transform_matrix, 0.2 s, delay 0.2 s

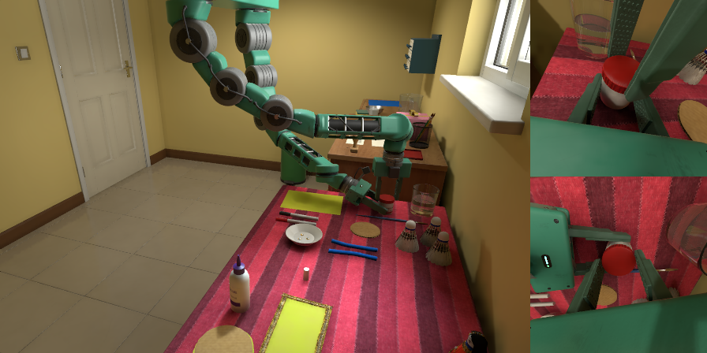R 593 -60 52, 0 0 -100, 97 23 0, 51. L 602 -62 16, 92 -19 -34, -20 -98 0, 48. Base. Camera 552 -1176 573, -31 87 -39, 94 33 0
right matrix: -0.229 0.973 -0.002 0.593 0.973 0.229 0.000 -0.060 0.001 -0.002 -1.000 0.052; gripper: 0.051
left matrix: 0.337 -0.200 0.920 0.602 -0.068 -0.980 -0.188 -0.062 0.939 0.001 -0.344 0.016; gripper: 0.048
base: 0.000 0.000 0.000

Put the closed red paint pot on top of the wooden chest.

right matrix: 0.642 0.767 0.006 0.592 0.767 -0.642 0.000 -0.060 0.004 0.004 -1.000 0.050; gripper: 0.042
left matrix: 0.335 -0.200 0.921 0.602 -0.069 -0.980 -0.188 -0.063 0.940 -0.001 -0.342 0.016; gripper: 0.038
